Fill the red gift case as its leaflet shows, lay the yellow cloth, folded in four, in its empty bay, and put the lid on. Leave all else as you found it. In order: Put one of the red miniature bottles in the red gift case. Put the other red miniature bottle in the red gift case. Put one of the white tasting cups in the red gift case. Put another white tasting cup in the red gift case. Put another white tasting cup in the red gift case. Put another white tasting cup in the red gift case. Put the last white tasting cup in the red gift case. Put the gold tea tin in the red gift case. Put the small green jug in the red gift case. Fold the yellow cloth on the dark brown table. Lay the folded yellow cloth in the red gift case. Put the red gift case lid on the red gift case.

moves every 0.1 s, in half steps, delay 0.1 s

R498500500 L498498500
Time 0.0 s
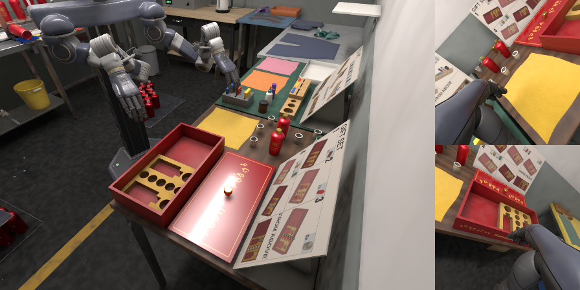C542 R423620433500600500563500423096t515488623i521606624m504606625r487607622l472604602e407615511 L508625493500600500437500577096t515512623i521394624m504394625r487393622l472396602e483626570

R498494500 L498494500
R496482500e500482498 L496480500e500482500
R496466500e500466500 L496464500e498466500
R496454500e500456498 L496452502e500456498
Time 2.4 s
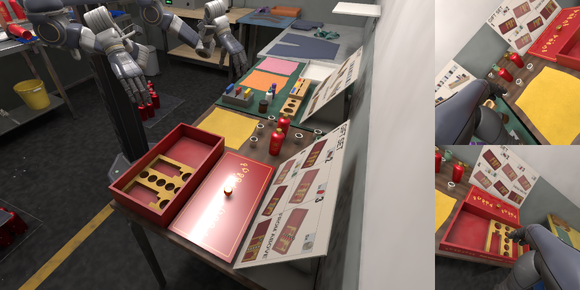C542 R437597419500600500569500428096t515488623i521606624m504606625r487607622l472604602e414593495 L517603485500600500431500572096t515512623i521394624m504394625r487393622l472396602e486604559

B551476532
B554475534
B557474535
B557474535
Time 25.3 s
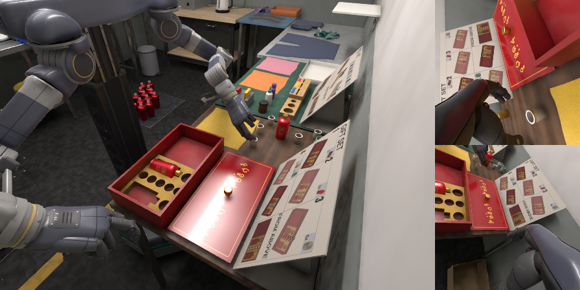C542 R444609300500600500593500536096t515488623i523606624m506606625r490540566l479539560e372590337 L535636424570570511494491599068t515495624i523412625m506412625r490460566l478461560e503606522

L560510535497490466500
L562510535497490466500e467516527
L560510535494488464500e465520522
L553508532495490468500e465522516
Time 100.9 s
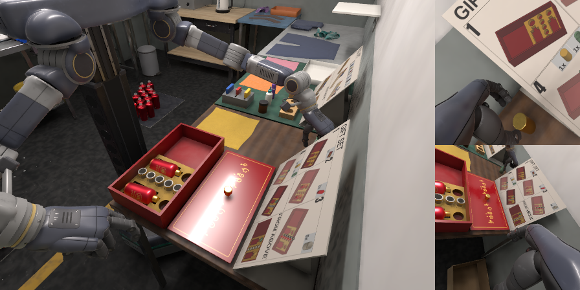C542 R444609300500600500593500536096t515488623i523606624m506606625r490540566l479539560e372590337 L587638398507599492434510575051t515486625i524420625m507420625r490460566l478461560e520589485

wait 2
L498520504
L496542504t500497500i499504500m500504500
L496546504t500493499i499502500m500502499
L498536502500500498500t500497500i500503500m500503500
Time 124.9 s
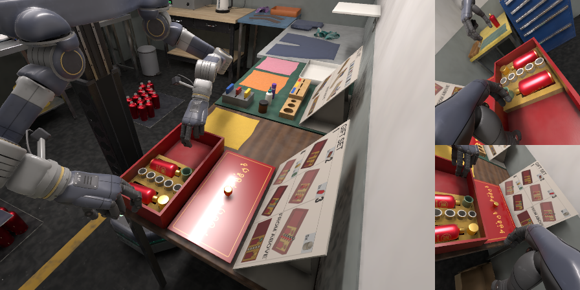C542 R445614326500600500596500528063t515508624i524586625m506586625r490540566l479539560e362600348 L480632410497600492523508597056t515489624i524418625m506418625r490460566l479461559e500603516

R544518596500512498500t500507500i500496500r500500499l500500499e513532517 L554506592504464500500
R544518596500510498500t500502500i500499500m500498500r499500500l500499500 L556506594504464500500
R544516596500510500500t500507500i500496500m500496500r500500499 L556504594506466500500
R544516594500512500500t500498500i500501500m501500500r500500501 L556504594504466500500
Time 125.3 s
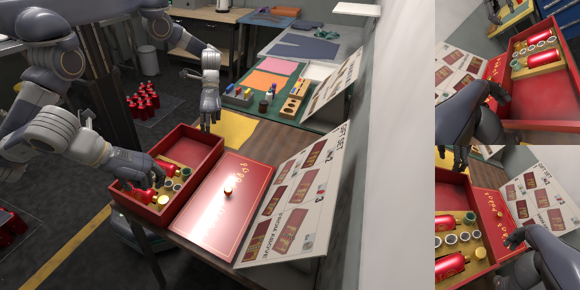C542 R453617344500600500598500520055t515512624i524582625m506583625r490540566l479539559e364605351 L491633428498600494498506600057t515489624i524418625m506418625r490460566l479461559e491605532

R544518594500512500500i500501500m500501500 L558506594504464500500
R544518596500512500500e542516500 L556506594504464500500e435492561
R544518594502512500500e550514496 L556506594504464500500e438488555
R544518594502512500500e562516497 L556504592504464500500
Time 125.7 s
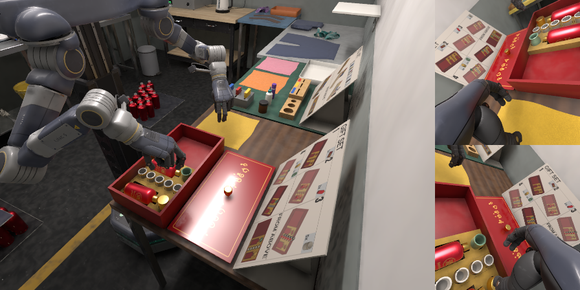C542 R463621365500600499599500511056t515511624i524582625m506583625r490540567l479539560e372610352 L504634449500600496471504596057t515489624i524418625m506418625r490460566l479461559e476605547

R544518594500512500500r500500499e574516499 L556504592504464502500
R542518594500512500500e580516505 L556508592504466500500
R542520594500512498500e587514510 L554514590504466500500
R544518594500512498500 L541526570504472500500
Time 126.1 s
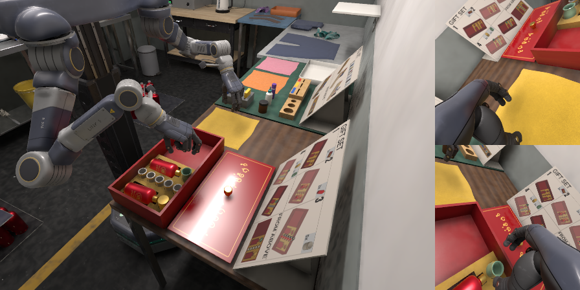C542 R474626388500600500600500501057t515511624i524582625m506583625r490540566l479538560e393614352 L518636472500600499444501583057t515489624i524418625m506417625r490460566l479461559e459603557

R544518594500512500500 L524542543502484500500
R544518594500512500500 L509540520502492500500
R542520594500512500500e596500540 L502518504
R542518594500512498500e592494546 L498502500500500498500
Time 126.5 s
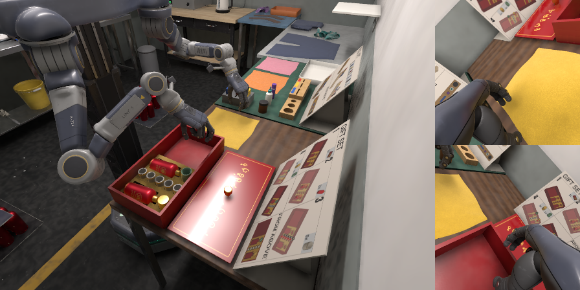C542 R485631409499600500600501492057t515511624i524582625m506583625r490540566l479538560e415615360 L523644480499600500434499576057t515489624i524418625m506418625r490460566l479461559e455605556

R544518594500510498500e590492554
R542522592500510498500e583492558
R540526590502510498500e569492563 L498498498
R531534571502508500500e544498552
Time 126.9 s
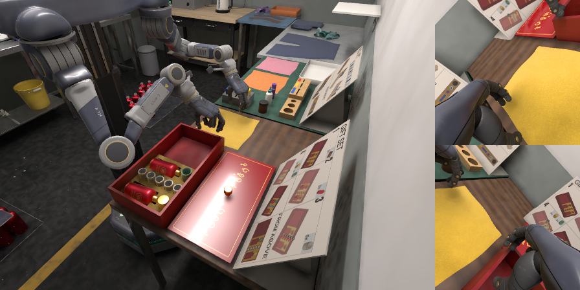C542 R494636430500600499599500483057t515511624i524582625m506583625r490540566l479538560e434613373 L523644480500600500435500576057t515489624i524418625m506417625r490460566l479461559e454605556

R516546541500504500500e513506531
R505540516500502498500e495510512
R498518504
hold
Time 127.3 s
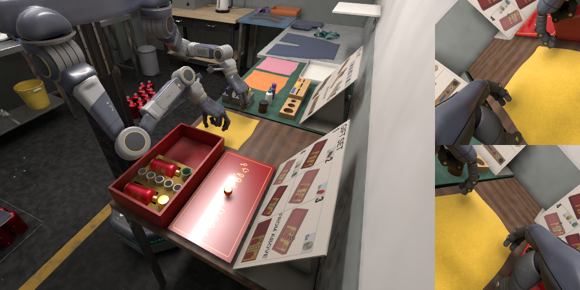C542 R498643438500600499598500480057t515511624i524582625m506583625r490540566l479538560e435614377 L523644480500600500435500576057t515489624i524418625m506417625r490460566l479461559e454605556

hold
hold
hold
R496500498
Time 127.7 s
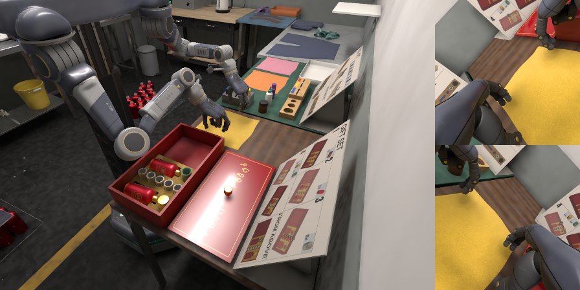C542 R498644438500600499598500480057t515511624i524582625m506583625r490540566l479538560e435615377 L523644480500600500435500576057t515489624i524418625m506417625r490460566l479461559e454605556

R494500496 L496498498
L496498496
hold
R498498500
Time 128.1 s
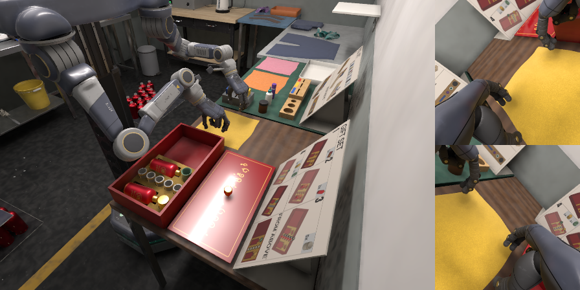C542 R498644438500600499598500480057t515511624i524582625m506583625r490540566l479538560e434615377 L523644480500600500435500576057t515489624i524418625m506417625r490460566l479461559e454605556

hold
R498502500 L496502500
R498518498502502500500 L496518502500498500500
R496536498 L498536506
R496542498500502500500 L500542506500498500500
